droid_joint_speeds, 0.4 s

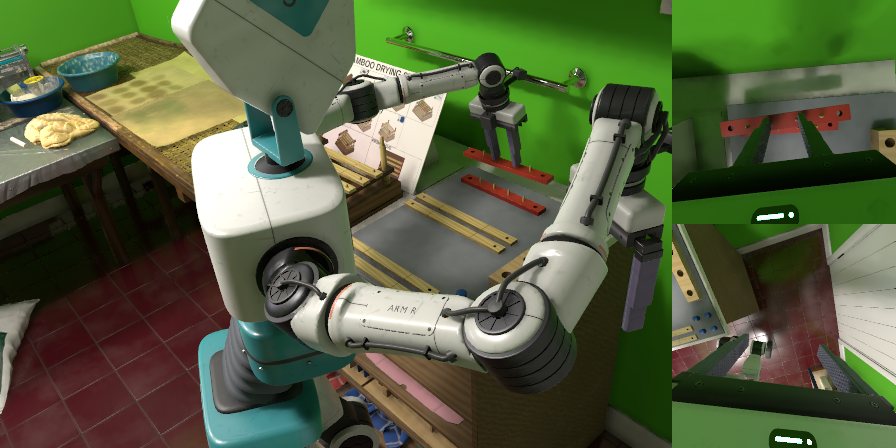R joints 121 54 -94 94 110 -109 43, 439 -301 318, 0 0 -100, 0 -100 0, 128. L joints 81 39 -72 52 68 -83 39, 656 412 108, 23 11 -97, 46 -89 1, 51. Torso joints 326. Base. Camera 1 -882 923, 13 82 -56, 96 -24 -13

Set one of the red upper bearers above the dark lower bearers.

[0.00, 0.00, 0.00, 0.00, 0.00, 0.00, 0.00, 0.00, 0.12, 0.53, 0.04, 0.96, 0.15, -0.51, 0.98, 0.68, -0.001, 0.000, 0.000, 0.000]
